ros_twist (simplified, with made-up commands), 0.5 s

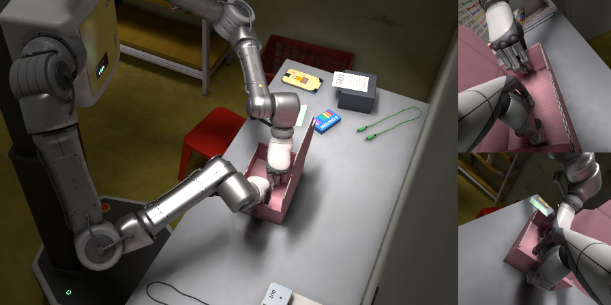R 551 -135 884, 10 4 -99, 24 97 6, 25, tips 16 33 133, 25 73 134, 6 74 134, -11 73 131. L 583 6 858, -2 18 -98, -13 98 18, 16, tips 16 -27 122, 18 -72 122, 7 -47 81, -11 -44 71. Base. Camera 620 -1074 2152, -10 66 -74, 98 19 3

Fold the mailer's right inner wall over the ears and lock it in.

right_twist: {linear: {x: -0.001, y: -0.007, z: 0.002}, angular: {x: 0.17, y: -0.04, z: 0.00}}
right_gripper: {position: 0.002}
right_thumb: {thumb_x: 0.000, thumb_y: 0.018, thumb_z: -0.005}
right_index: {index_x: -0.001, index_y: -0.014, index_z: -0.002}
right_middle: {middle_x: 0.000, middle_y: -0.012, middle_z: -0.001}
right_ring: {ring_x: 0.000, ring_y: -0.005, ring_z: -0.001}
left_twist: {linear: {x: 0.000, y: 0.000, z: 0.000}, angular: {x: 0.00, y: 0.00, z: 0.00}}
left_gripper: {position: 0.026}
left_thumb: {thumb_x: 0.000, thumb_y: 0.000, thumb_z: 0.000}
left_index: {index_x: 0.000, index_y: -0.002, index_z: 0.001}
left_middle: {middle_x: 0.000, middle_y: 0.000, middle_z: 0.000}
left_ring: {ring_x: 0.000, ring_y: 0.000, ring_z: 0.000}
cmd_vel: {linear: {x: 0.000, y: 0.000}, angular: {z: 0.000}}
